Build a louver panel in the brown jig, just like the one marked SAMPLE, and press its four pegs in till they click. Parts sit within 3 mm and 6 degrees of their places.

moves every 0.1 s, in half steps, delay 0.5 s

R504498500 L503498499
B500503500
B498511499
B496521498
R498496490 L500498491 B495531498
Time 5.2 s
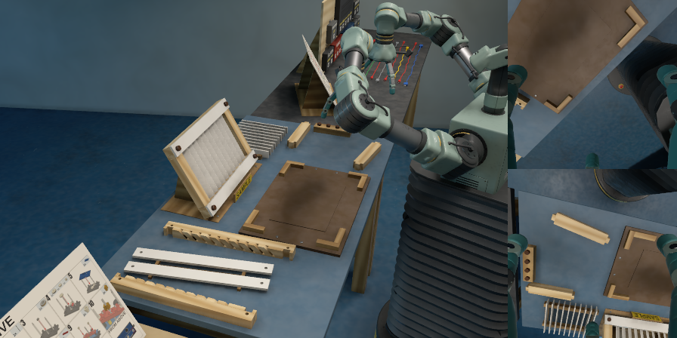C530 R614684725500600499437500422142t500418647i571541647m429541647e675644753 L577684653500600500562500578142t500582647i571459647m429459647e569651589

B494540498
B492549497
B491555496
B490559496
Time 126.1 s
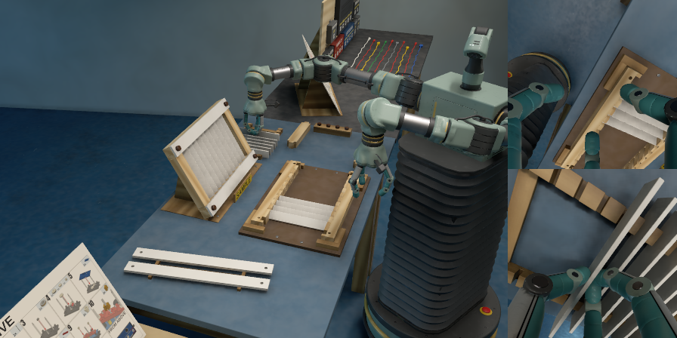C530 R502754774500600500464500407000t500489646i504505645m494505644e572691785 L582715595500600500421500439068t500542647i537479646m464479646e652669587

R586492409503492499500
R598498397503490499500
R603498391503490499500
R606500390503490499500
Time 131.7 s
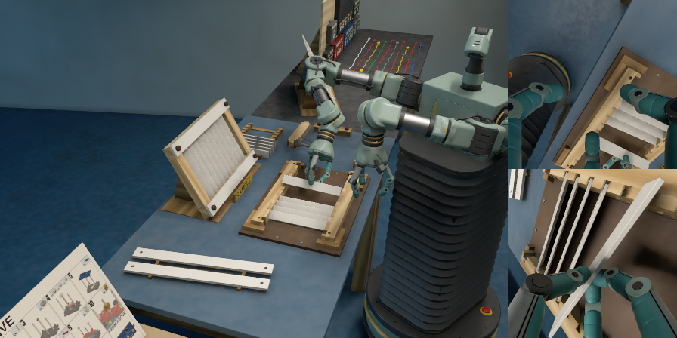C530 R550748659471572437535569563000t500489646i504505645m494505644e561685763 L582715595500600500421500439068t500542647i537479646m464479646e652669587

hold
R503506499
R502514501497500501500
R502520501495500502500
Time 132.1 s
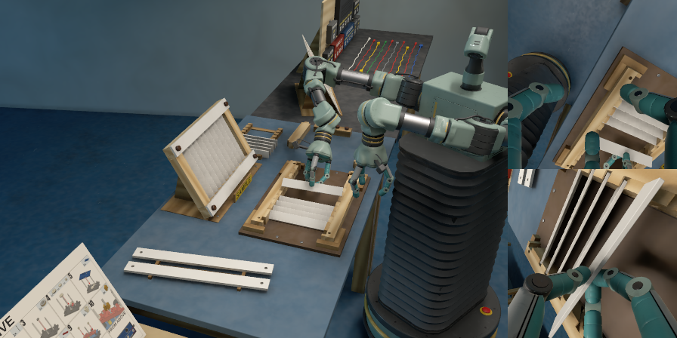C530 R550748657476570433527571565000t500489646i504505645m494505644e561685763 L582715595500600500421500439068t500542647i537479646m464479646e652669587

R502522501494500504500
R500516500
R499508502
R497506501500500504500
R500506500501500507500
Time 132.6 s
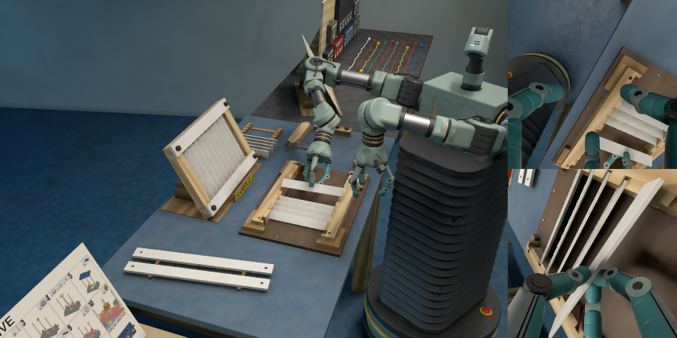C530 R550750656476570432527572564000t500489646i504505645m494505644e561687764 L582715595500600500421500439068t500542647i537479646m464479646e652669587

R502508496
R501510492
R501512487
R498514484
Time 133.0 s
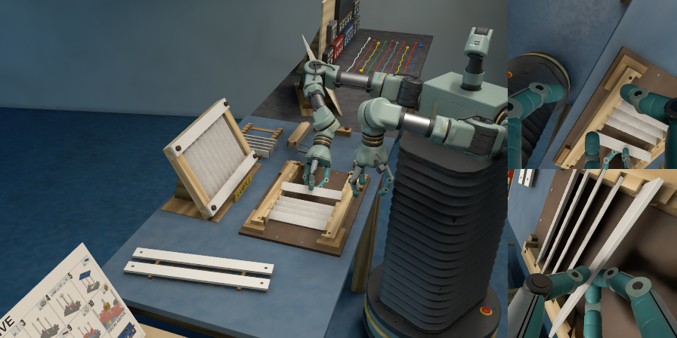C530 R550752657475568431526574563000t500489646i504504645m494505644e561689764 L582715595500600500421500439068t500542647i537479646m464479646e652669587

R497514483e491504470
R497516483e491504470
R498516484
R498514486
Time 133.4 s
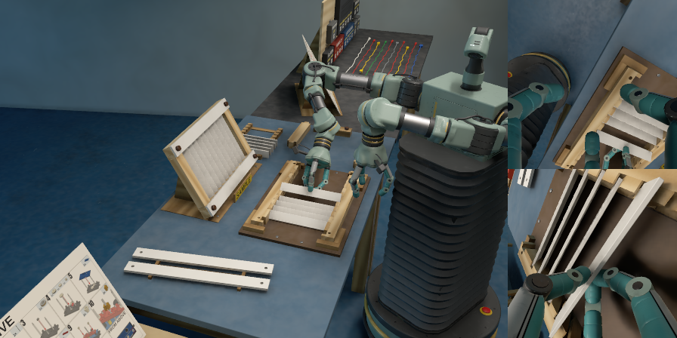C530 R549754656473567431524574563000t500489646i504504645m494504644e561691763 L582715595500600500421500439068t500542647i537479646m464479646e652669587

R500510489
R501504494
hold
hold
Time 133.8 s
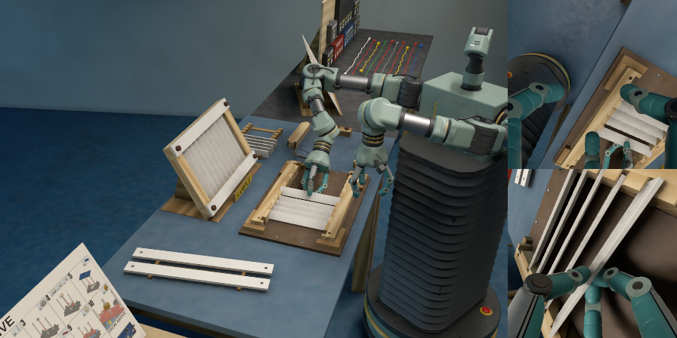C530 R549756654473567431524574563000t500489646i504504645m494505644e560691760 L582715595500600500421500439068t500542647i537479646m464479646e652669587

hold
Rt500511495i488492492m512493493
Rt500499500i499500500m501500500
Rt500498500i501501500m499501500
